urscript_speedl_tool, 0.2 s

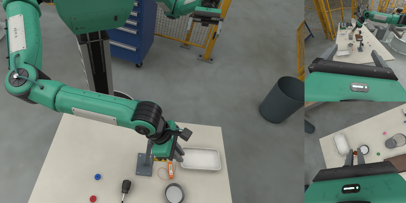R 147 636 273, 57 80 -15, -26 1 -96, 13. L 258 498 763, -26 22 -94, -95 12 29, 110. Base. Camera 1752, 7 79 61, 100 -9 0

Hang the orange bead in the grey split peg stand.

speedl(in_tool([-0.025, -0.001, 0.025, 0.00, 0.00, 0.00]), a=5) # right
rq_move(236) # right
speedl(in_tool([0.000, 0.000, 0.000, 0.00, 0.00, 0.00]), a=5) # left
rq_move(0) # left
set_base([0.000, 0.000, 0.00])
